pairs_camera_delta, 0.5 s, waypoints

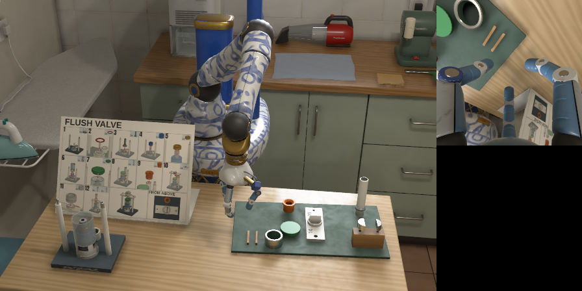R 49 169 1643, 1 87 50, -100 5 -6, 54, tips 0 -35 147, 30 17 147, -30 17 147. Base. Camera 1102, -1 -86 -51

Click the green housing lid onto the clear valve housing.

position x=+126 y=+22 z=+36 rotation rx=-0.5 ry=-28.0 rz=-16.3 grip=+12 thumb thumb_x=+0 thumb_y=-7 thumb_z=+0 index index_x=+5 index_y=+3 index_z=+0 middle middle_x=-5 middle_y=+3 middle_z=+0 | base forward=+0 left=+0 turn_left=+0.0
